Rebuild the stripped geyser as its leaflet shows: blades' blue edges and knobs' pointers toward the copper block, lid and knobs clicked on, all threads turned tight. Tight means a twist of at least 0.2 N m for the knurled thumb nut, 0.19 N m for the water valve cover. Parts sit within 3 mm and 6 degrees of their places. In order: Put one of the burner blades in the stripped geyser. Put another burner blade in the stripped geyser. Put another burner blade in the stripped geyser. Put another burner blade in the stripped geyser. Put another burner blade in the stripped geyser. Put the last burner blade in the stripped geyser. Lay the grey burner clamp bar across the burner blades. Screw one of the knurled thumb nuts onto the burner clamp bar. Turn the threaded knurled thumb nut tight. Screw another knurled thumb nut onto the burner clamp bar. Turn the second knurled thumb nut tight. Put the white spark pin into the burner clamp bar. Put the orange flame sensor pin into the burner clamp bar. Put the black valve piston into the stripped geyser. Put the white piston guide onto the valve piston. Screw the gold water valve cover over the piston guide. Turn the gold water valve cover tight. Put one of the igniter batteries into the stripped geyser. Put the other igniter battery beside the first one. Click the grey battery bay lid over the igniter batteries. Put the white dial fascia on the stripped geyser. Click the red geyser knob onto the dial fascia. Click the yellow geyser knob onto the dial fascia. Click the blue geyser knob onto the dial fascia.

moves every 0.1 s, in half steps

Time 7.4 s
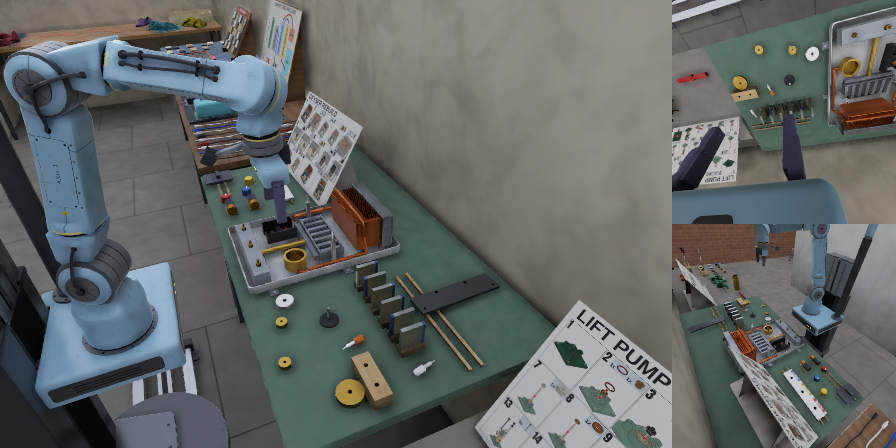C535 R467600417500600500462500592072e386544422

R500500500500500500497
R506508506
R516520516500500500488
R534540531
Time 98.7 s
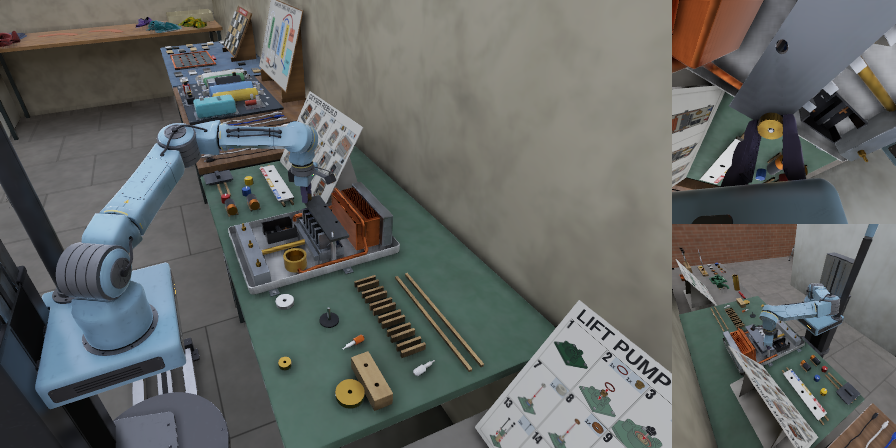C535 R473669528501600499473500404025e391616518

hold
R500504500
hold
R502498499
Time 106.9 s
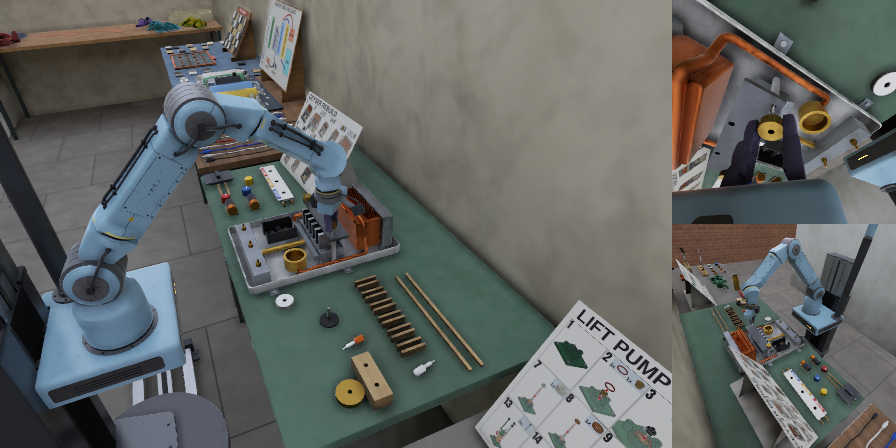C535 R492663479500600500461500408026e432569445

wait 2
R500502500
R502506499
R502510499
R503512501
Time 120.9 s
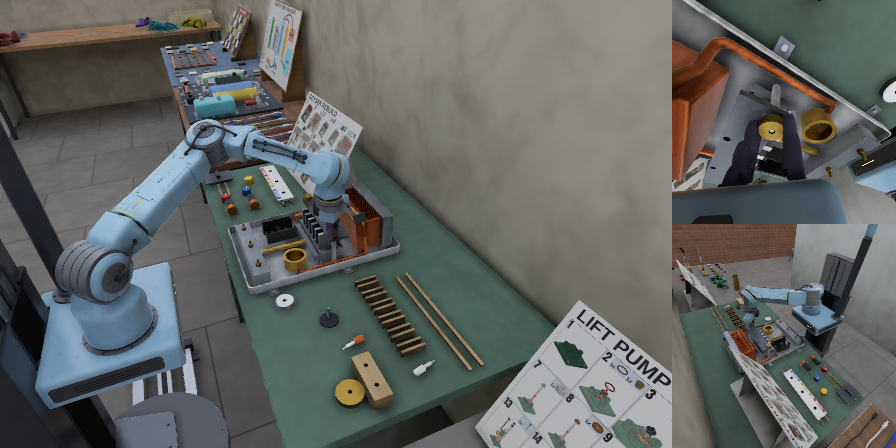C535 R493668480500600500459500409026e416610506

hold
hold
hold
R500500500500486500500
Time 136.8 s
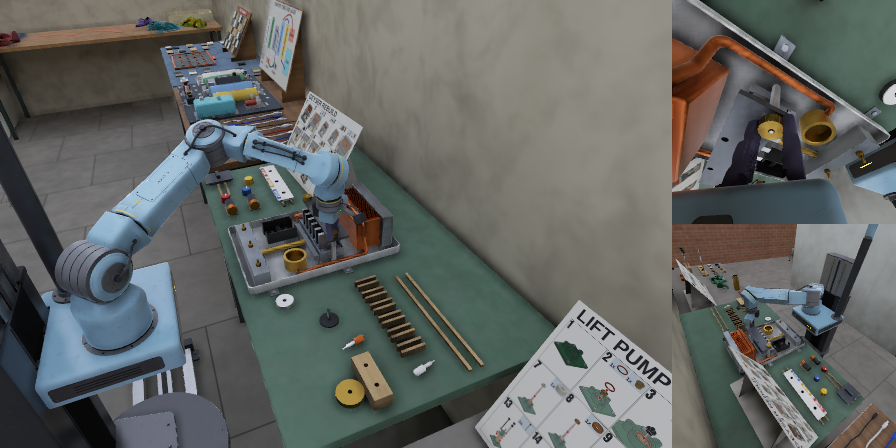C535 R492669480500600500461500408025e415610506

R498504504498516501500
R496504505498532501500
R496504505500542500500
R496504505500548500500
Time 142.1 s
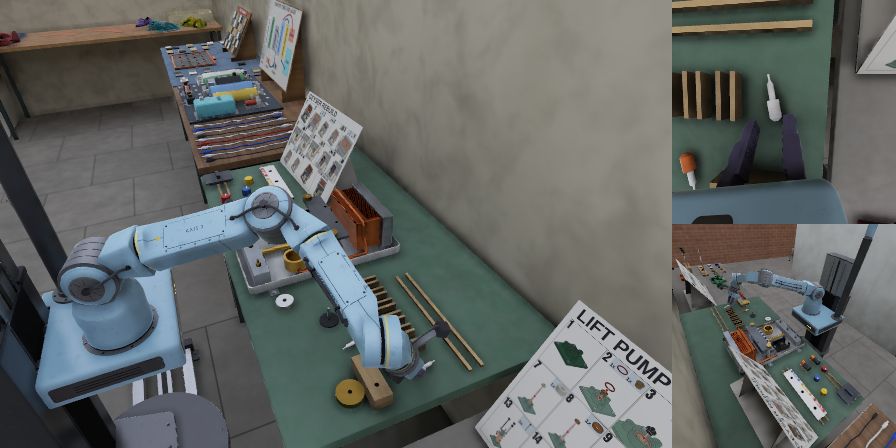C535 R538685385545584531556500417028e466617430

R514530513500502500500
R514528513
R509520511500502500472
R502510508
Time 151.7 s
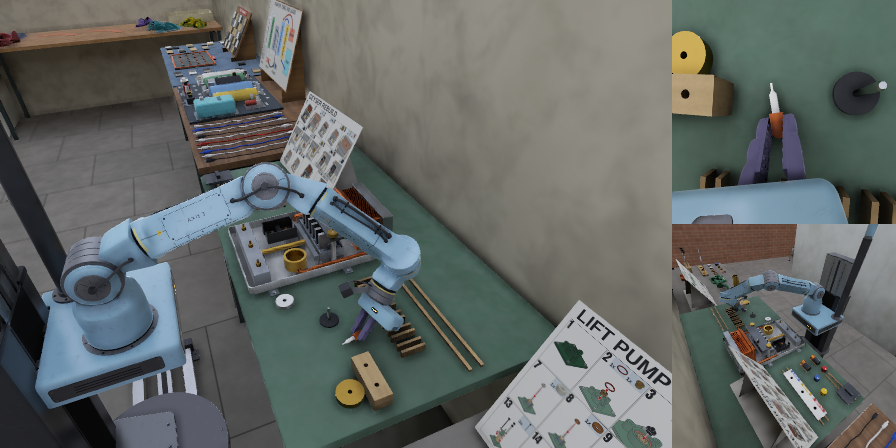C535 R506686414450579466441497580013e460610450

R487436595552480494500
R484426613561476490500
R484424617565474488500e450410485
R483426620566472486500e452420484
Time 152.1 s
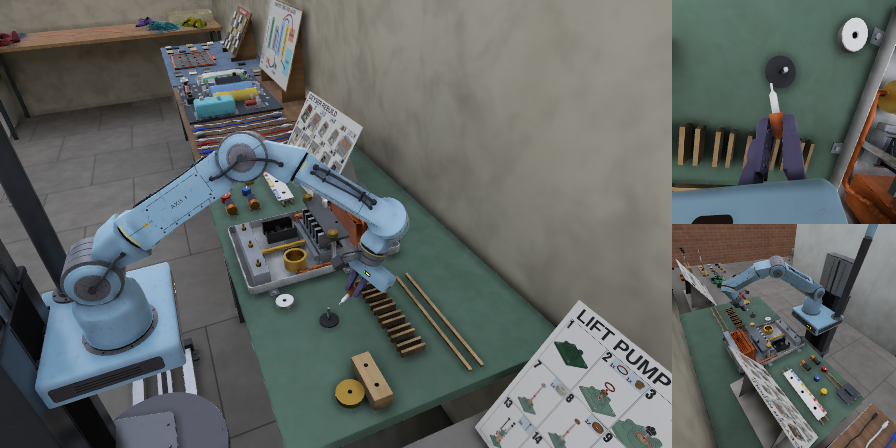C535 R503671436459591495427471561013e451590448

R482430626566470483500e451428479
R483438627568470478500e455436477
R483448632569470472500
R480456638570468465500
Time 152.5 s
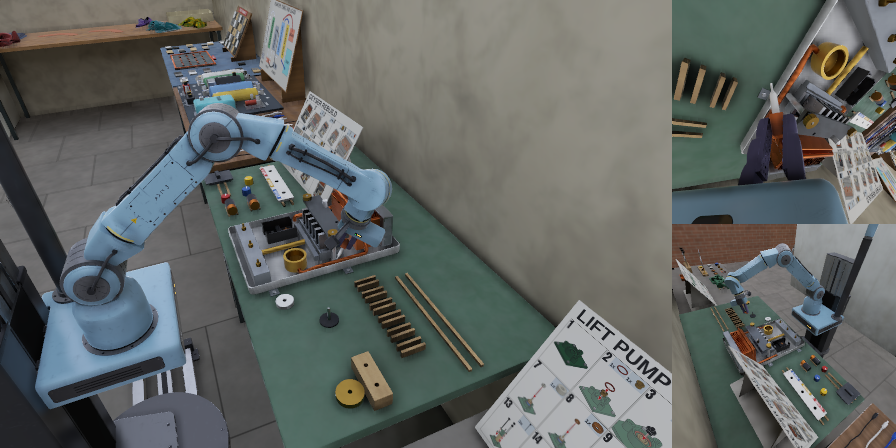C535 R499658464471590533410463524013e441576444

R480464638570470460500
R480470631566474458500
R484478617560478459500e490488487
R488500588542486469500
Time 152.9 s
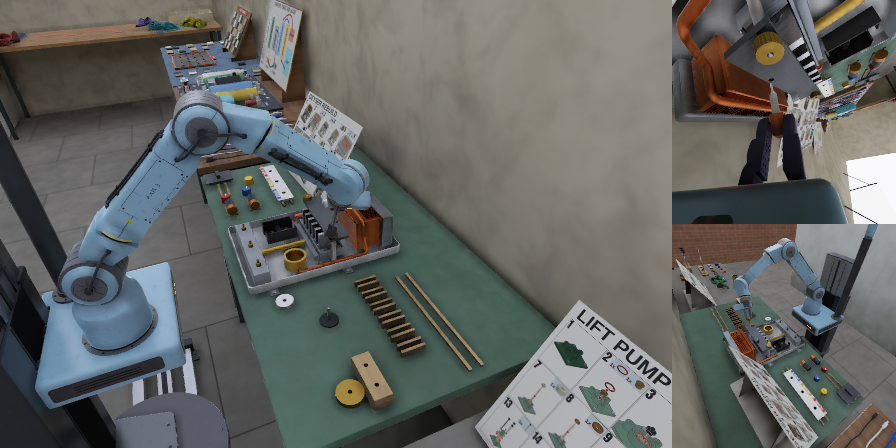C535 R495651493486572568401489491013e436571440

R494524554526492481500
R498532524513496490500
R499528507505500497500
R500516500
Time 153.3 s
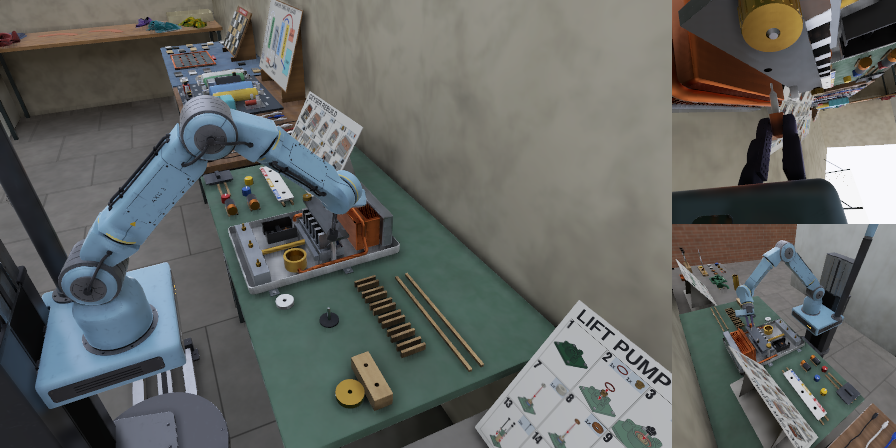C535 R494657500489564576401500486013e439573440

hold
R500504500
hold
hold
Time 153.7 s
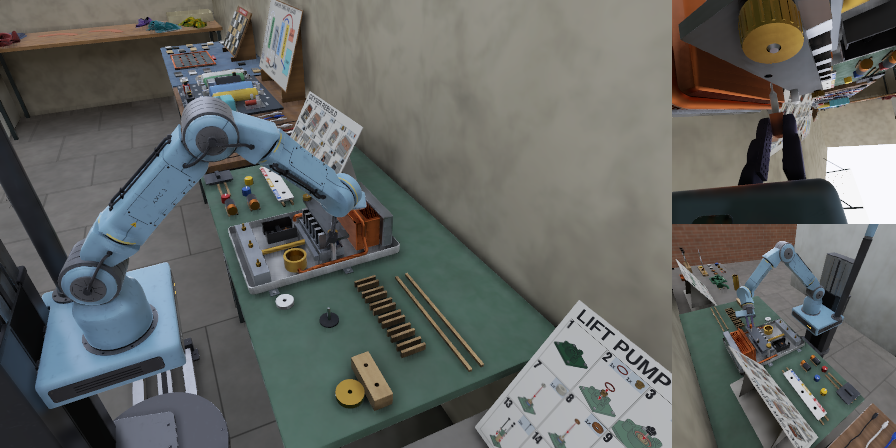C535 R494658500489564576401500487013e440574440

hold
R502506499502500499500
R503514501
R502524499503500501500
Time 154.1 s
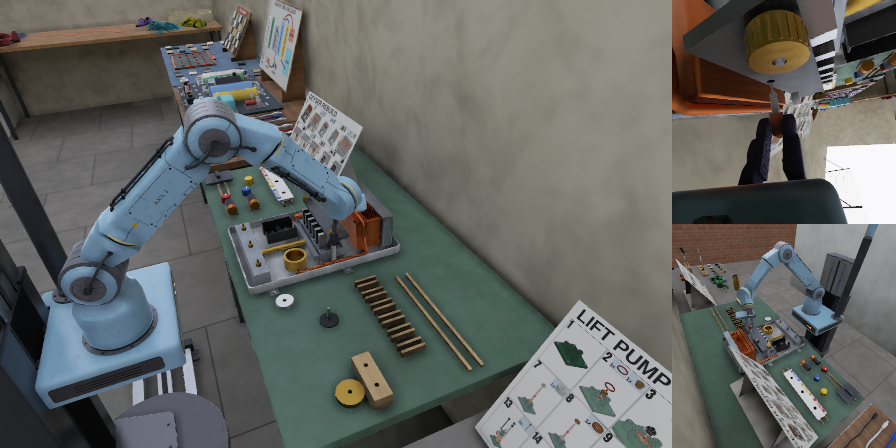C535 R494660500490564576401500486013e441575439

R500528500
R500530500
R500530500
R500524500
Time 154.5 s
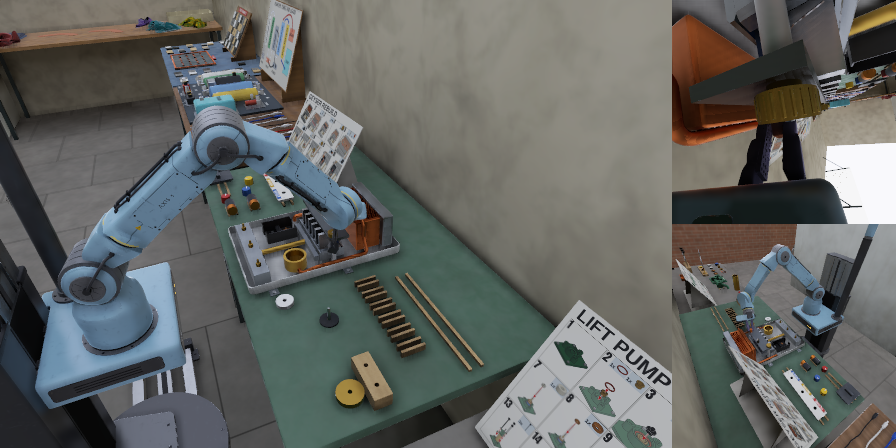C535 R494666500489563577401500486013e444578439

R500520500
hold
hold
R497502499500500500510
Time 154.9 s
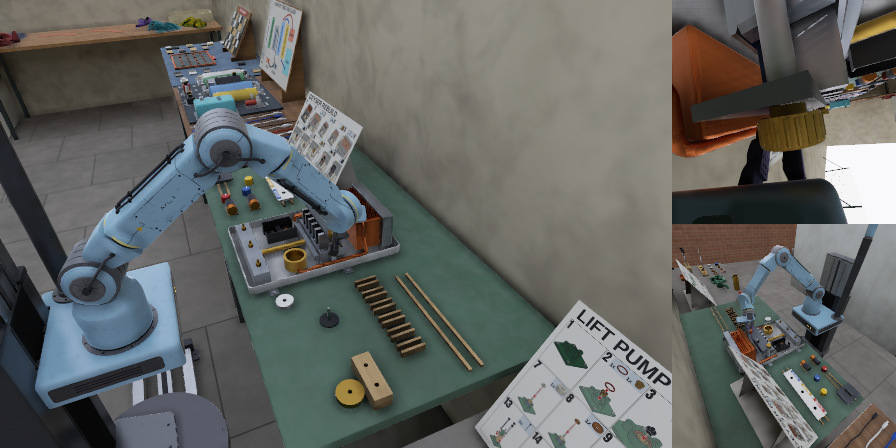C535 R494668500489563577401500486013e445580439

R495500499500500500509
R495484496497500499500
R499466487494498497500
R497466446482492489500
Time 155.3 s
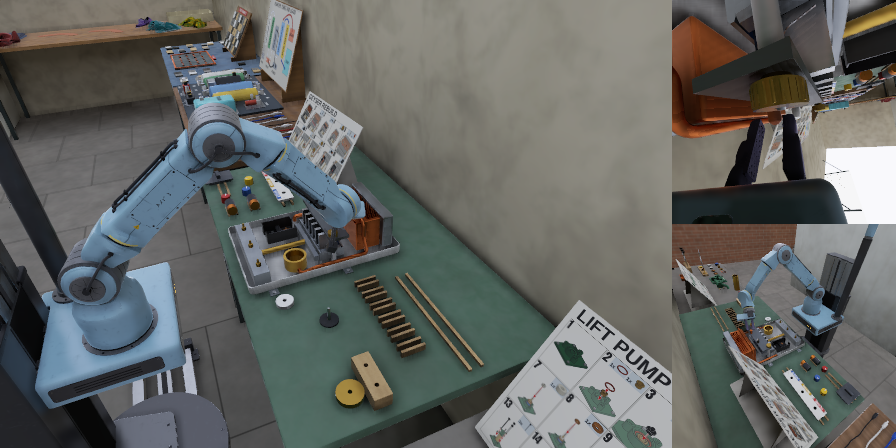C535 R493664498490566575401502485023e443577439

R495474402469486481500
R492478373459482477500
R492486369458478478500e455458489
R493500366457476481500e465470495
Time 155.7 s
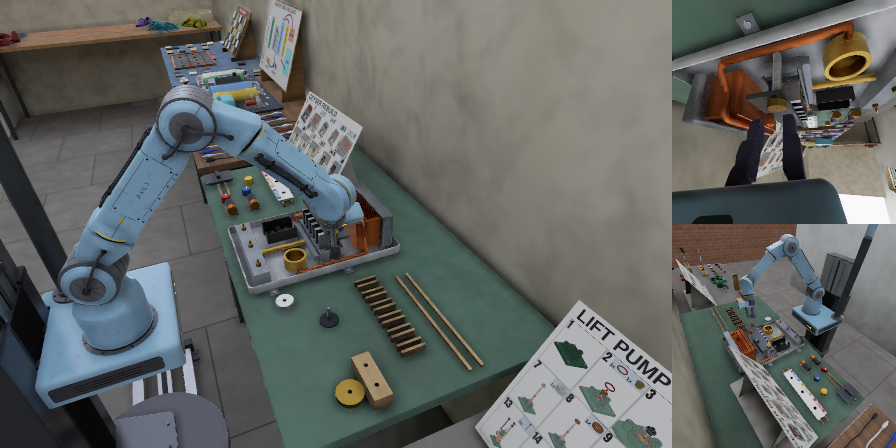C535 R492660471493586551405511469023e433567435

R494512365455474482497
R494530365453474483500
R494542368455476486500
R493544379459476489500
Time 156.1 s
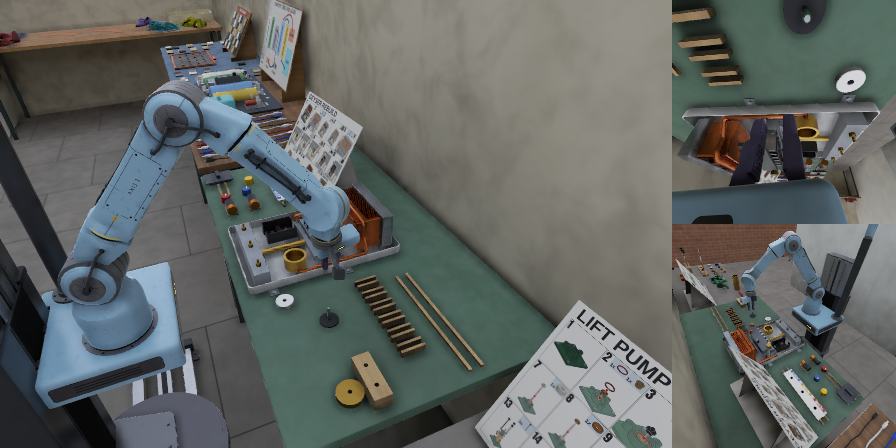C535 R490666442497598520414508450020e429564433

R494542393463478491500
R495536418472484495500
R495530443480488497500
R498526469487492498500
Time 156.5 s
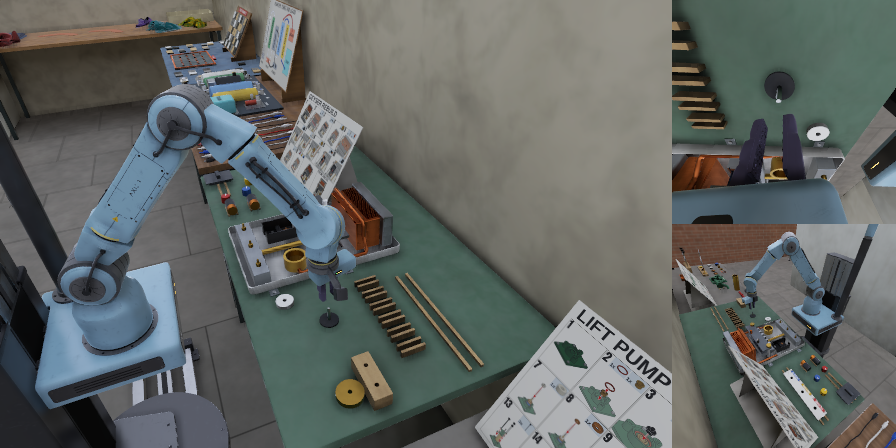C535 R489673426499600501421500439020e431565433

R499522489
R501514497
R500506500
hold
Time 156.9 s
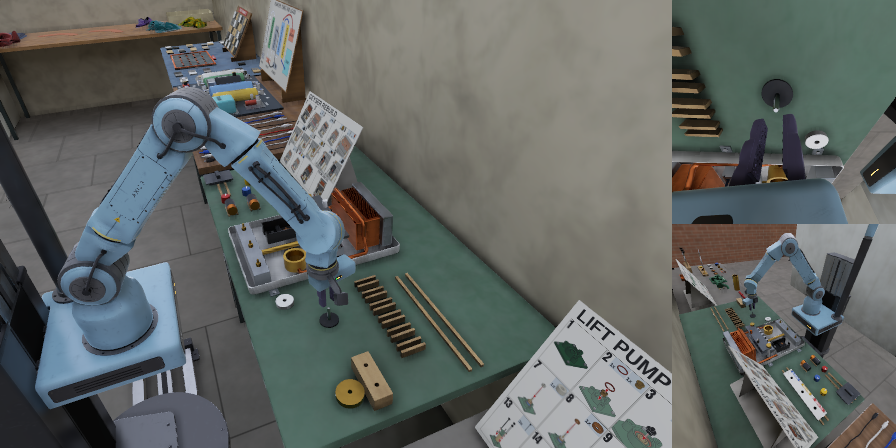C535 R489676425499600500421500439020e433566433

hold
hold
R500510500
R500520500500502500500
R503532501e518518511
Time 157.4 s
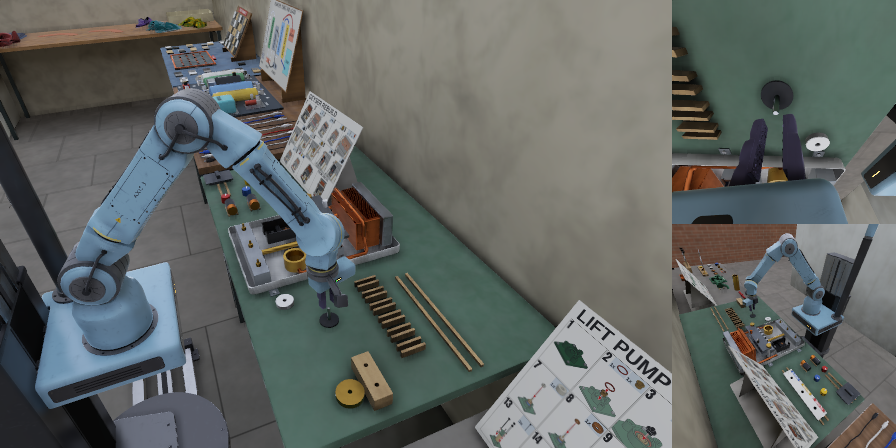C535 R489678425499600500421500439020e434567433

R504536502e522520510
R504532502
R501522502500500500481
R504512502
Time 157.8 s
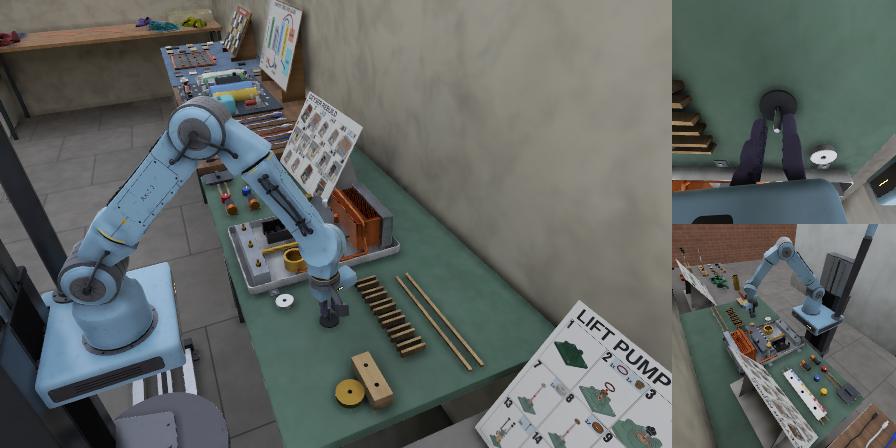C535 R489685426499600500420499439016e438571434

R504504502
hold
R501500502
hold
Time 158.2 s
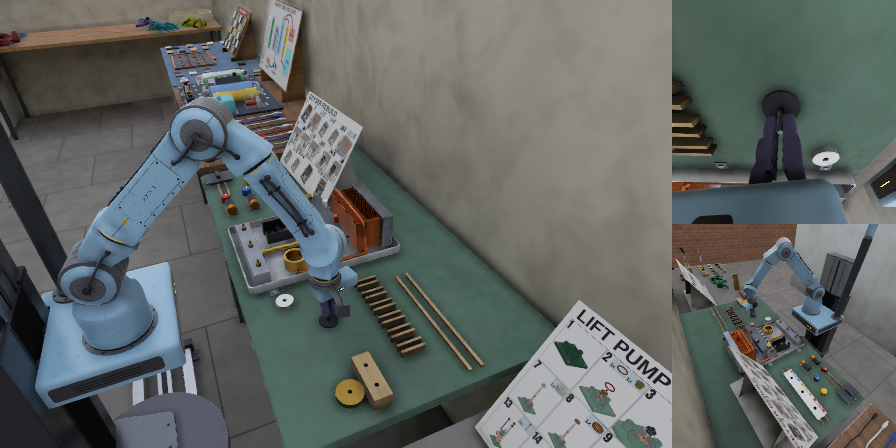C535 R490685426499600500420499439006e439572435

hold
R494484510500498500500
R485466527500492500500
R469454563500480500500
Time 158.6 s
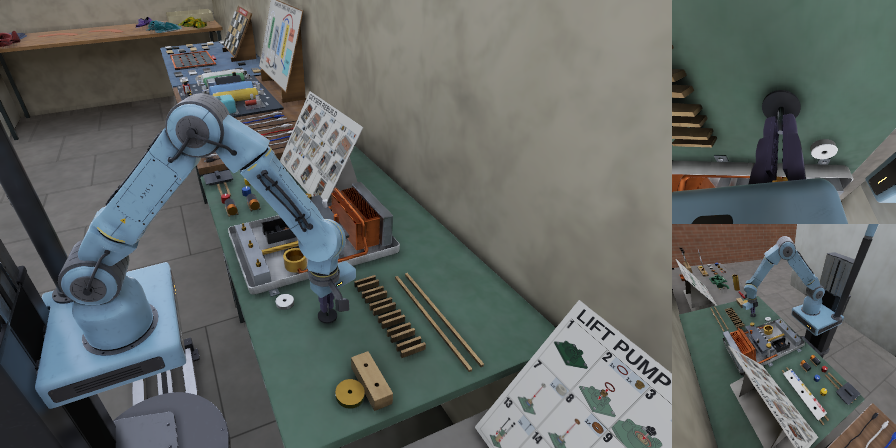C535 R488681429499600500422500437006e436569436

R455452599500470500500
R444454619498466501500
R441460623498464501500e437470552
R443472622500464500500e447480549
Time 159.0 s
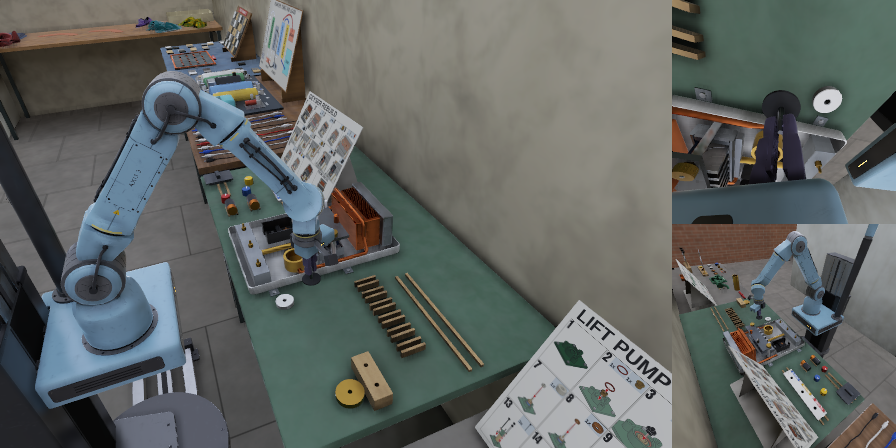C535 R479673449499600499437499422006e423562445

R443482618500466500500e458488543
R453490596500472500500e471494535
R465498573500478500500e483498526
R481508543501488502500e497504518
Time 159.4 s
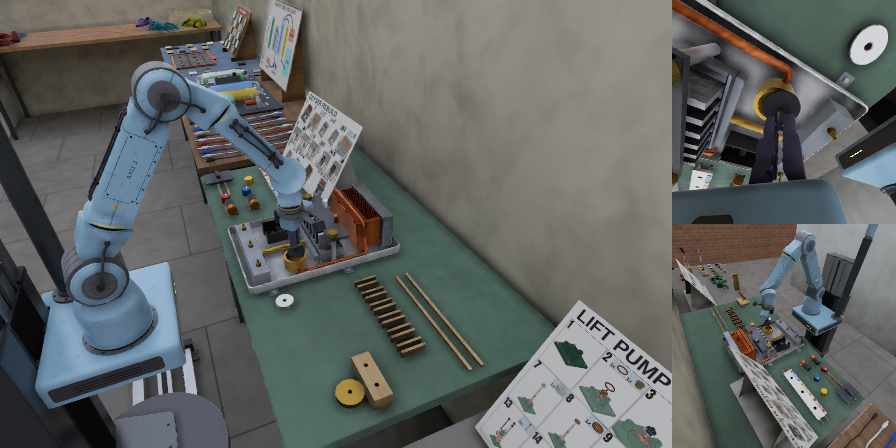C535 R468669474500600499459499409006e416560453

R492516518501494502500
R499514505
R500508500
hold
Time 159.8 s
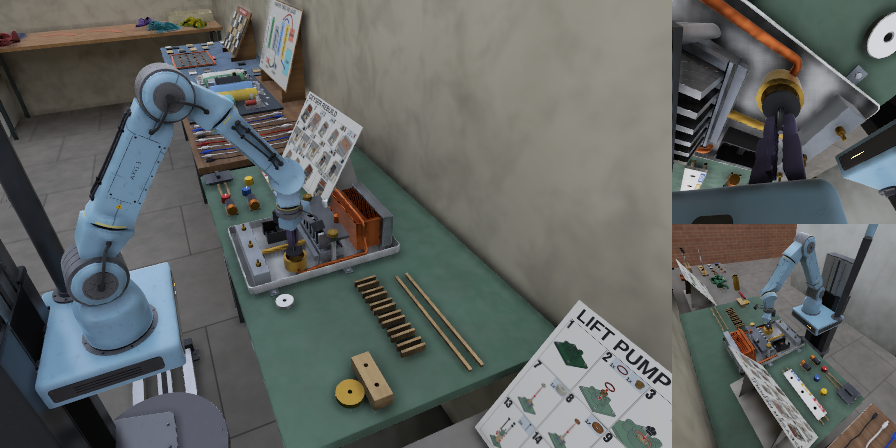C535 R467672477499600499461499408006e417561455

hold
hold
R501510502501500497500
R501520502
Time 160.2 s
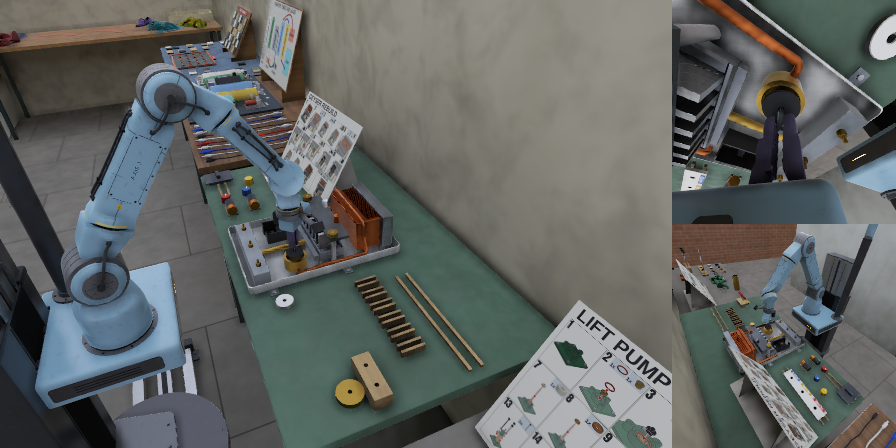C535 R467674477500600500461500408006e417561455

R501528502
R500530500
R500528500
R500522500
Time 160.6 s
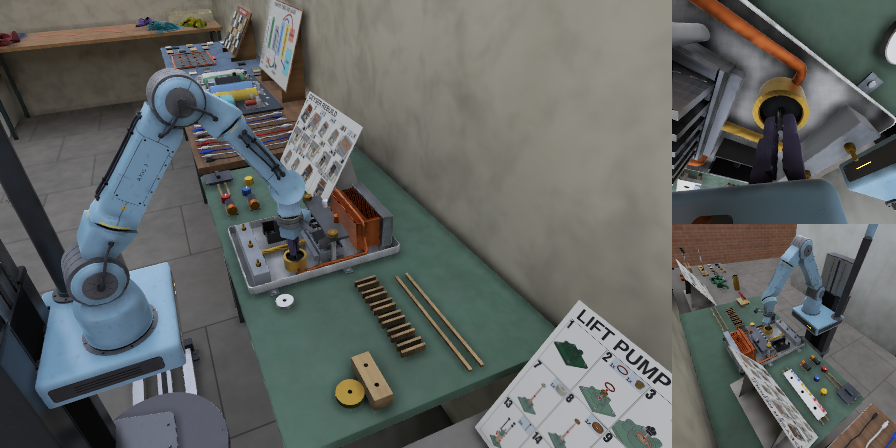C535 R467680477500600499461500408006e421564457

R500512500
hold
hold
R498504497500500500510
R499500494500500500509
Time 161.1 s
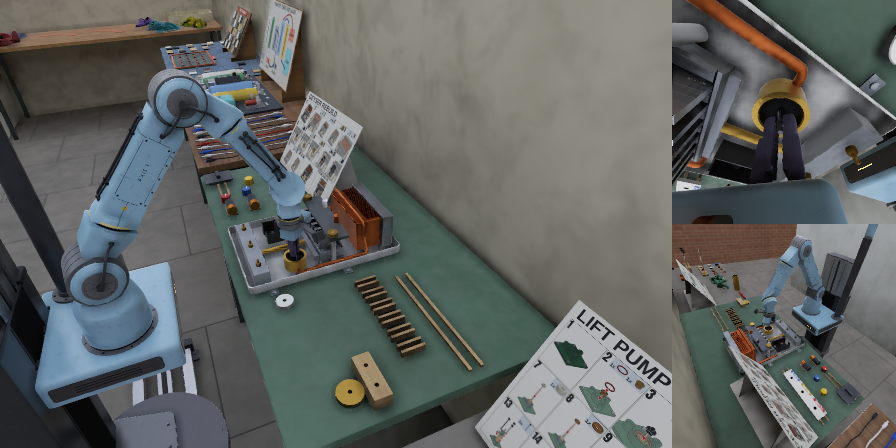C535 R467680477500600500461500408006e421564457

R498484492
R498464488499502498515
R490450455500508500500
R484448415500516500526
